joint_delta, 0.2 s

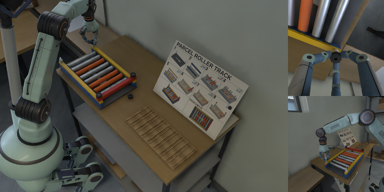R joints -49 24 77 -10 72 -49, 378 400 95, -1 -1 -100, -18 98 -1, 23, tips 0 -21 146, 17 10 145, -15 9 145. Torso joints 89. Base. Camera 83 -930 1108, 28 60 -75, 90 -43 0

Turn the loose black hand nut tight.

R502497501503500797485t500512494i486491492m512493493 B500500500
